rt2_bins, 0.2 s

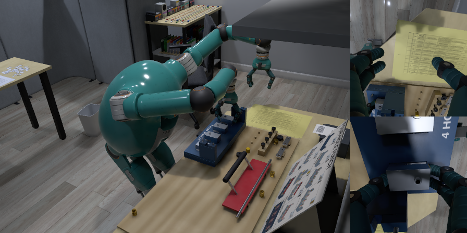R 365 154 67, 0 0 -100, -100 0 0, 56, tips 0 -37 145, 12 36 146, -12 36 147. L 427 404 145, 0 -1 -100, 100 7 0, 75, tips 0 46 145, 12 -46 146, -12 -46 146. Base. Camera 886 -1003 852, -50 70 -52, 84 54 -7

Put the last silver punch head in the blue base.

0 128 127 126 128 128 128 170 128 109 133 128 144 131 128 144 132 128 128 128 128 128 128 103 128 128 128 128 128 128 128 128 128 128 128 128
